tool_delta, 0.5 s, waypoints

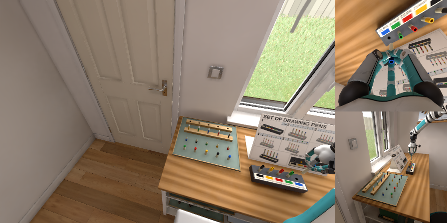R 700 665 326, 1 100 4, 13 -4 99, 8, tips 0 -9 147, 11 -3 147, 8 10 147, -8 12 147, -11 -3 147. Base. Camera 845, 0 68 73, 100 0 0

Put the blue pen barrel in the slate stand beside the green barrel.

R492497500500499500492t500508496i494502497m492490493r506491494l507504496 B500500500
